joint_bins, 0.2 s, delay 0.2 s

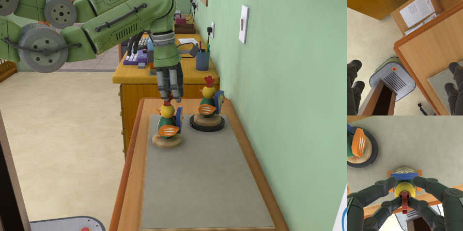R joints -22 -22 77 56 125 132 -97, 482 -64 163, 15 -6 -99, -36 -93 1, 23, tips 18 -20 147, 18 20 147, -18 9 147, -18 -11 147. L joints 15 -31 92 51 120 147 -117, 441 294 194, 0 0 -100, 74 -67 0, 126, tips 18 74 147, 18 -74 147, -18 -74 147, -18 74 147. Torso joints 731. Base. Camera 341 -873 492, 16 89 -43, 99 -17 1

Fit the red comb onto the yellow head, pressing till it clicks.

128 128 128 128 128 128 128 106 128 122 129 128 131 129 128 128 128 128 127 129 128 128 128 128 128 128 128 255 128 128 128 128 128 128 128 128 128 128 128 128 128 128 128 128
